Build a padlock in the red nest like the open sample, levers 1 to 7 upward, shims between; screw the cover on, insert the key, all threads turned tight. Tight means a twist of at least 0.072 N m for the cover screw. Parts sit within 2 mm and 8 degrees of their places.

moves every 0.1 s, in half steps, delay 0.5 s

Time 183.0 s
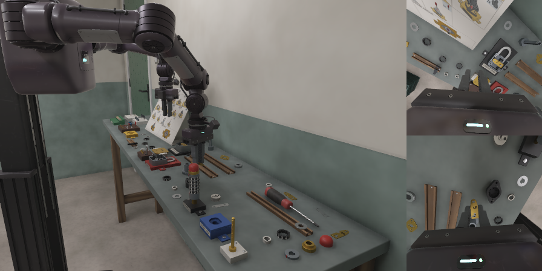C515 R492589487500600499443499418017e470480428 L455564581500600500584500445018e392477613

R460498530499414501500
R460498530499414501500e486474552
R458498531499414501500e488488545
R458498531499416501500e491508534
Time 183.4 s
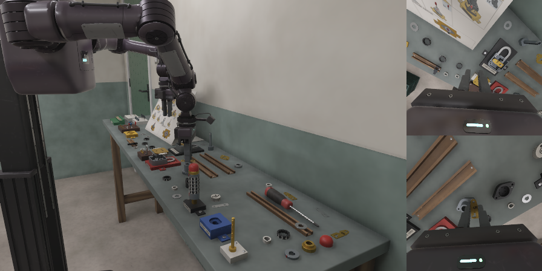C515 R484589493501600498497498400017e470476435 L455564581500600500584500445018e392477613

R455498531497416503500e492520530
R454500533497416503500e492524530
R454500536499418501500e491522531
R452498537499420501500e489526532 Le504498499
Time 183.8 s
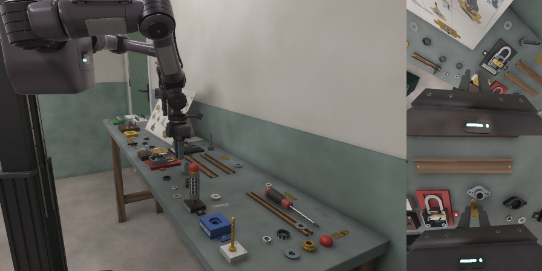C515 R475589501501600497560497420017e467471445 L455564581500600500584500445018e392477613

R452500537497428503500e488532534
R452504534497436503500e485538528
R463510527499450501500e487534527
R474516519500464500500e488534522
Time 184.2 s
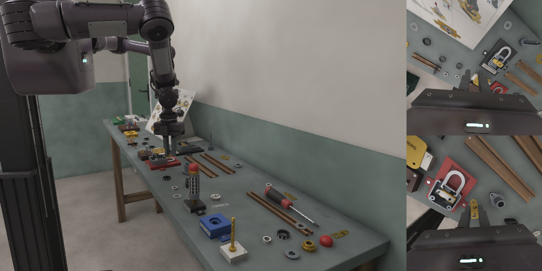C515 R464589509502600496598498480017e465475453 L456564581500600500584500445018e392477613

R486516508500480500500e493530510
R493516501501492501500e496524507
Re499514501 L497498497
R500502497500500500500
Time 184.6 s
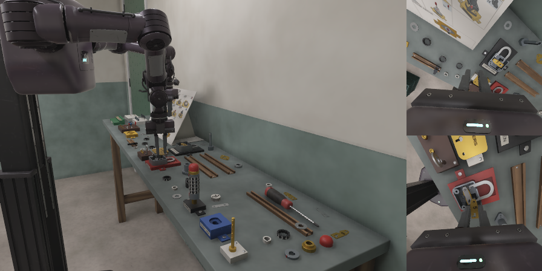C515 R454590518502600495595500532017e462482459 L455564581500600500584500445018e392477613

hold
hold
R497498497
hold
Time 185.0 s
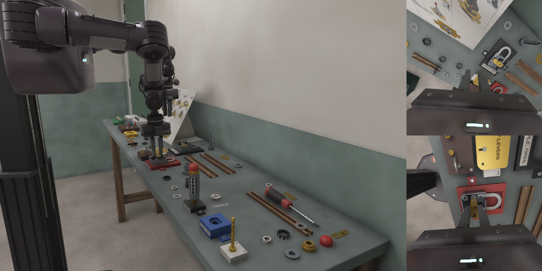C515 R452594520502600495589500545017e462487460 L455564581500600500584500445018e392477613

hold
hold
hold
hold
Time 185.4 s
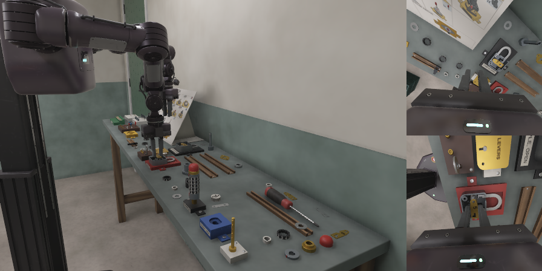C515 R452594520502600495589500545017e462487460 L455564581500600500583500445018e392477613

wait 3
R497504500499498499500
R494510503497498497500e491520508
R496510501e493526507
R497506500e496522501
Re499510499
R497500497
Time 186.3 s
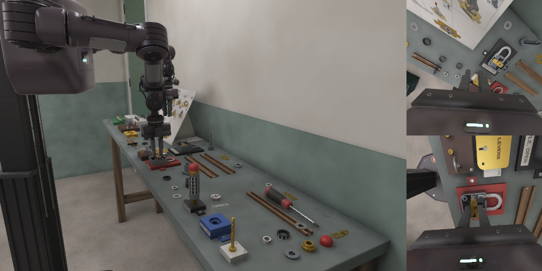C515 R452594520502600495589500545017e461487461 L455564581500600500584500445018e392477613

hold
hold
R497502497503504500500
R497502497504508502500
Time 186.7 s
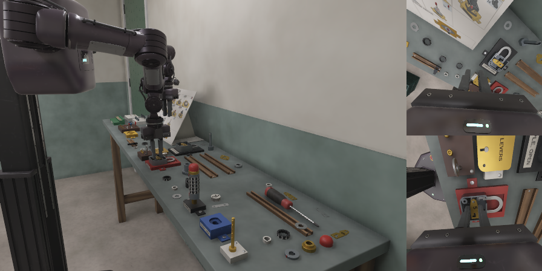C515 R451596521503600494589500545017e460491461 L455564581500600500584500445018e392477613

R496502496504506502500
hold
R500502497500492500500
R501502499500484500500
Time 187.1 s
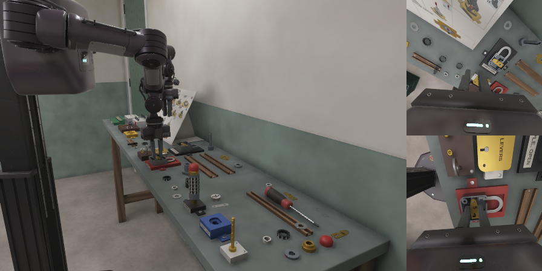C515 R451596521503600495590499544017e461491461 L455564581500600500583500445018e392478613

R500500497500488500500
hold
R497500497500504500500
R497500497500508500500
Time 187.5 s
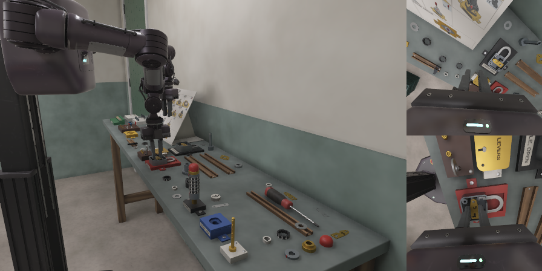C515 R451596521503600496590499544017e461491459 L455564581500600500584500445018e392478613

hold
hold
hold
R497500497504506502500
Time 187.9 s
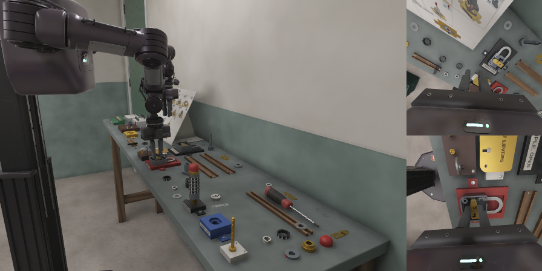C515 R451596521503600496587499548017e461491460 L455564581500600500584500445018e392478613

R497500497506510503500
R497500497504508502500
hold
R499498499500492500500
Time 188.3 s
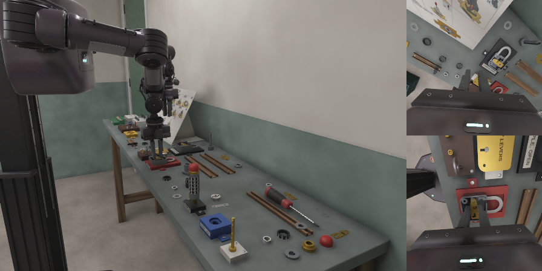C515 R451596521503600496589499546017e461491460 L455564581500600500584500445018e392478613

R500498500500484500500
R500498500500488500500
hold
R499498499500504500500
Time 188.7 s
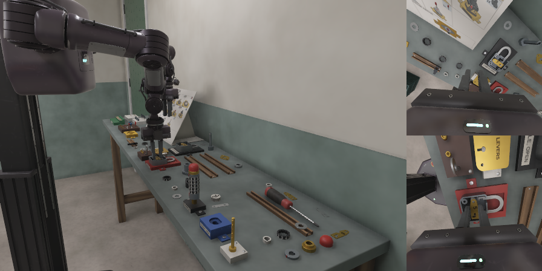C515 R451596520501600499591499541017e462492457 L455564581500600500584500445018e392478613

R497498497500508500500
hold
hold
hold
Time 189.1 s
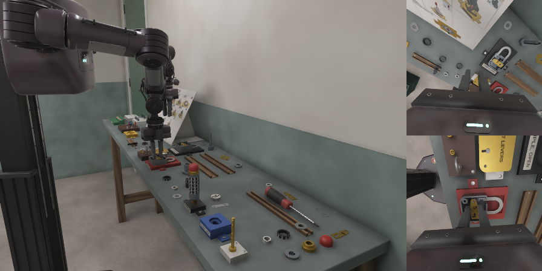C515 R451596521501600498588500548017e462491458 L455564581500600500584500445018e392478613

R499502499503500500500
R499504499
R497504497503500500500
R499504499
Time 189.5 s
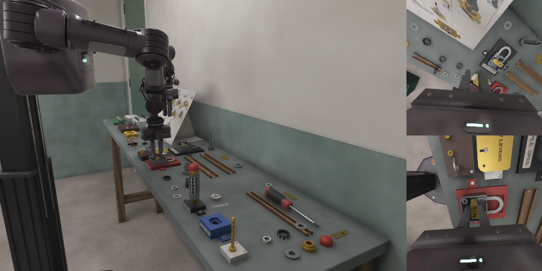C515 R451596521501600498589500545017e462491458 L455564581500600500584500445018e392478613

R499504499501500501500
hold
hold
hold
R499500496500500500510
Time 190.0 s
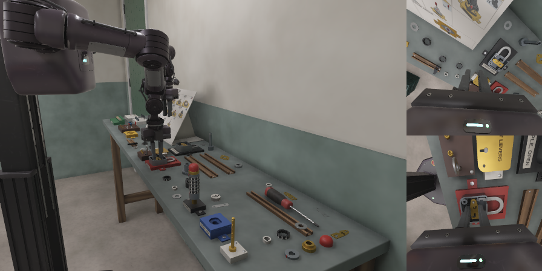C515 R451597521501600500589499545017e462492457 L455564581500600500584500445018e392478613

R499500496501500499505
hold
R499498499
hold
hold
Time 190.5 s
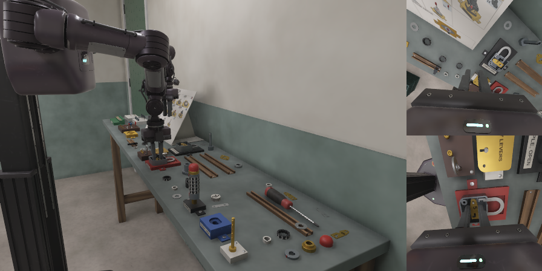C515 R451598521500600500589500545017e462492457 L455564581500600500583500445018e392478613

hold
hold
hold
R499480496
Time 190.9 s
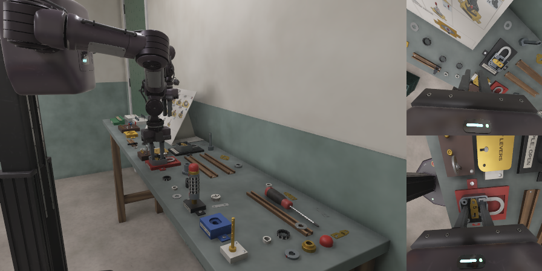C515 R451598521501600501589499545023e463492456 L455564581500600500584500445018e392478613

R500462494500502500497
R509452483501504501500
R521450467500510500500
R537466443500520500500
R550484425499530501500
R557494415499540501500
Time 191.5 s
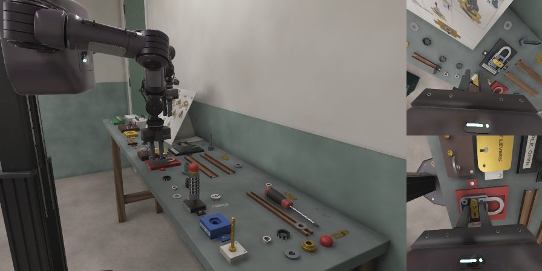C515 R451596521501600501589499545022e463491456 L455564581500600500584500445018e392478613

R557498415500546500500
R555500415500548500500
R552500418500550500500
R553500419500554500500
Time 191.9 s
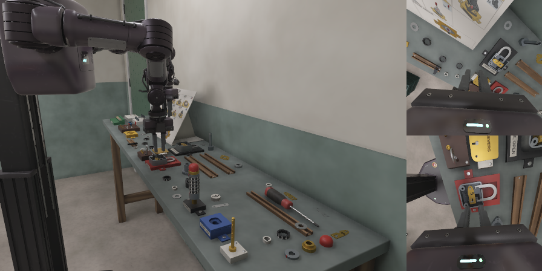C515 R456587514501600501593499537019e467486447 L455564581500600500584500445018e392478613

R554498421500554500500
R554498421500554500500
R554500421500556500500
R553500419499556501500
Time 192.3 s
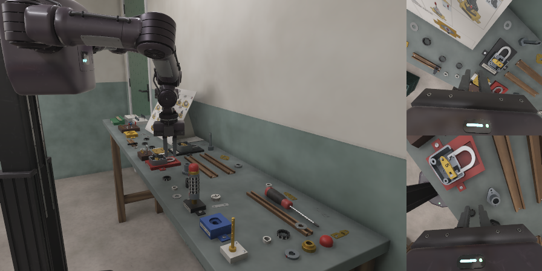C515 R469586495500600501600500504019e470485428 L456564581500600500583500445018e392478613

R553498419499554501500
R554498421500552500500
R556498419500552500500
R556500417499550499500
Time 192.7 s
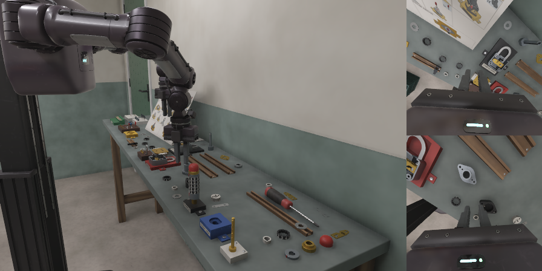C515 R483586476500600501591500458019e467486408 L455564581500600500583500445018e391478613

R554500418499544499500
R551504424500538500500
R544512433500530500500
R528526454500522500500
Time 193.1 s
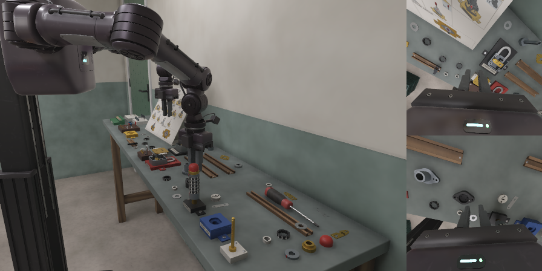C515 R494586460500600500569500428019e465486399 L455564581500600500583500445018e391478613

R516536474500514497500
R506532489500508497500e505510514
R500520497e508506514
R497508500500500500500
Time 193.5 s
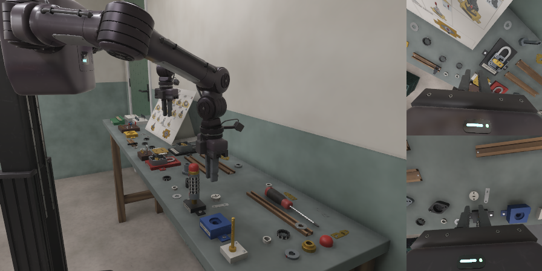C515 R507587443500600500540500409019e461487393 L455564581500600500583500445018e391478613

hold
hold
hold
R497516500
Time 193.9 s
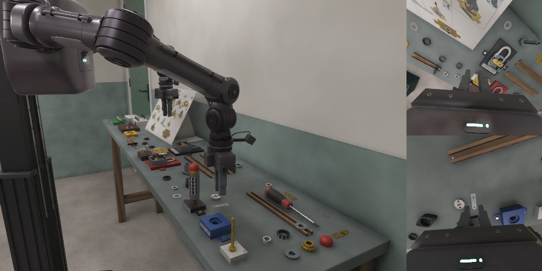C515 R512594436500600500529500404019e461490393 L455564581500600500584500445018e391477613

R497532500
R497536500
R499532501
R496524498
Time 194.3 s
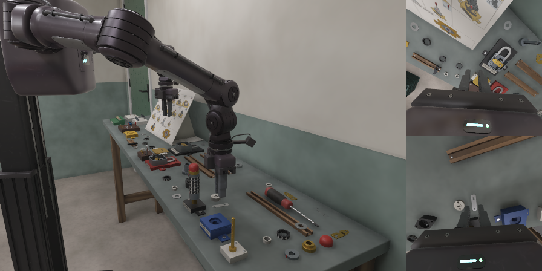C515 R511595436500600500529500404019e461490393 L455564581500600500584500445018e391478613

R499512499
R499504499
hold
hold
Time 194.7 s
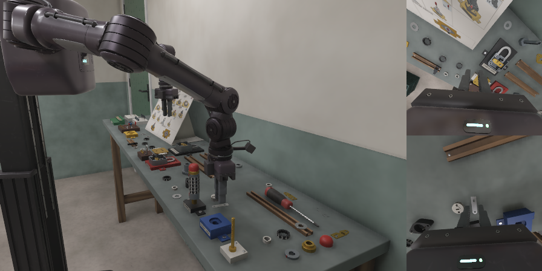C515 R511601436500600500529500404019e462494396 L455564581500600500584500445018e391478613

R496502498500498500495
hold
R497502497500500500500
hold
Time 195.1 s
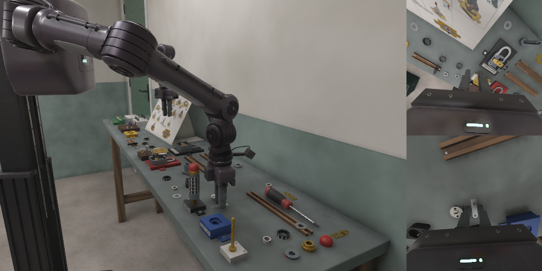C515 R511604436500600500529500404019e462495396 L455564581500600500583500445018e391478613

hold
hold
hold
R500502489
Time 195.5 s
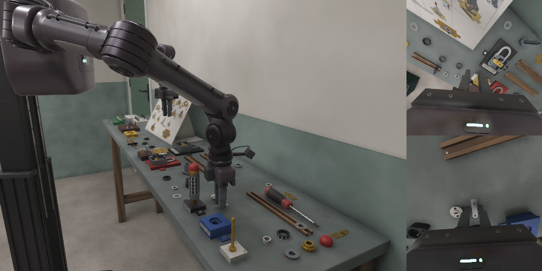C515 R511604436500600500529500404019e462495396 L455564581500600500584500445018e391478613

R503502475
R510502455
R514502445
R514502445
R508502456500502500500
R505502470499508499500
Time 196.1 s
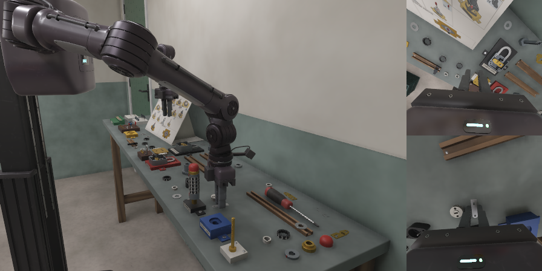C515 R511604436500600500530500404014e462495396 L455564581500600500584500445018e391478613

R502502482499518499500
R500502489500534500500
R499502493500546500500
R496502496500552500500
